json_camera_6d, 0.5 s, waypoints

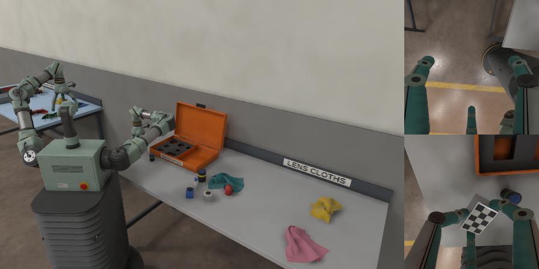R -431 72 1862, -1 90 43, 33 41 -85, 52, tips 0 -14 145, 41 22 146, -37 20 146. L -882 -187 1741, -1 90 43, 100 1 -1, 142, tips 0 82 147, 71 -41 147, -71 -41 147. Base. Camera 966, 1 -90 -43
{"right": {"position": [-0.431, 0.072, 1.862], "rotation": [0.942, -0.140, 0.304, 0.335, 0.408, -0.849], "gripper": 0.052, "thumb": [0.000, -0.014, 0.145], "index": [0.041, 0.022, 0.146], "middle": [-0.037, 0.020, 0.146]}, "left": {"position": [-0.882, -0.187, 1.741], "rotation": [0.014, -0.430, 0.903, 1.000, 0.013, -0.010], "gripper": 0.142, "thumb": [0.000, 0.082, 0.147], "index": [0.071, -0.041, 0.147], "middle": [-0.071, -0.041, 0.147]}, "base": [0.000, 0.000, 0.000]}

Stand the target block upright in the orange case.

{"right": {"position": [-0.374, 0.041, 1.848], "rotation": [0.997, -0.028, 0.073, 0.078, 0.430, -0.899], "gripper": 0.037, "thumb": [0.000, -0.004, 0.139], "index": [0.017, 0.013, 0.140], "middle": [-0.013, 0.011, 0.139]}, "left": {"position": [-0.882, -0.186, 1.741], "rotation": [0.014, -0.430, 0.903, 1.000, 0.013, -0.010], "gripper": 0.142, "thumb": [0.000, 0.082, 0.147], "index": [0.071, -0.041, 0.147], "middle": [-0.071, -0.041, 0.147]}, "base": [0.000, 0.000, 0.001]}
